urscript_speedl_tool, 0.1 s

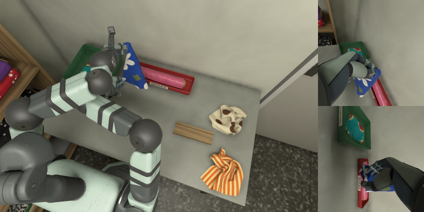R -183 745 415, 41 91 10, -26 1 97, 31, tips 13 18 105, 18 61 105, 3 61 105, -10 62 102. L -134 550 498, 61 46 64, 79 -41 -46, 0, tips 10 -36 105, 17 -42 105, 3 -42 106, -11 -39 102. Base. Camera 957, -1 91 41, 100 1 0

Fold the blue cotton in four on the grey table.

speedl(in_tool([0.047, 0.115, -0.030, 0.00, -0.36, 0.00]), a=5) # right
rq_move(158) # right
set_thumb([0.000, 0.000, 0.000]) # right
set_index([0.000, 0.000, 0.000]) # right
set_middle([0.000, 0.000, 0.000]) # right
set_ring([0.000, 0.000, 0.000]) # right
speedl(in_tool([-0.001, 0.003, 0.000, 0.00, 0.00, 0.00]), a=5) # left
rq_move(255) # left
set_thumb([0.000, 0.000, 0.000]) # left
set_index([0.000, 0.000, 0.000]) # left
set_middle([0.000, 0.000, 0.000]) # left
set_ring([0.000, 0.000, 0.000]) # left
set_base([0.000, 0.000, 0.00])
